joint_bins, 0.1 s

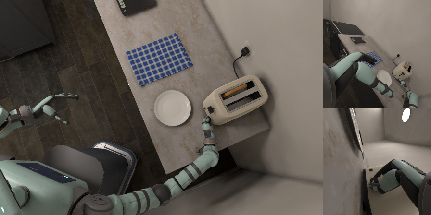R joints 19 41 22 57 123 -58 -98, 561 -541 41, 77 -8 -63, 53 62 58, 9, tips 12 25 104, 13 54 105, 6 38 53. L joints 103 58 -50 140 -140 88 -40, 333 -35 424, 14 -92 -35, -93 -25 27, 81, tips 13 10 103, 18 -89 104, 3 -89 105. Torso joints 321. Camera 314 -378 1114, 20 8 -98, 37 -93 0

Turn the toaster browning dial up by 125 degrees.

124 128 128 135 127 130 131 23 127 124 129 127 133 129 128 128 128 128 128 128 128 128 128 128 255 128 128 128 128 128 128 128 128 128 128
